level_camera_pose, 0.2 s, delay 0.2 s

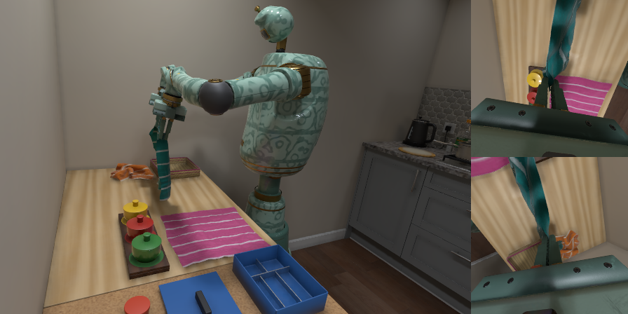R -303 238 1182, -17 98 -12, -93 -20 -31, 2. L -240 243 1011, -20 98 0, 93 19 31, 8. Base. Camera 537, 3 28 96, 99 -10 0
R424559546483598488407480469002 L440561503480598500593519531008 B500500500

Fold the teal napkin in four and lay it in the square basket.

R419552543478596484409474467000 L436553501474597498591525534000
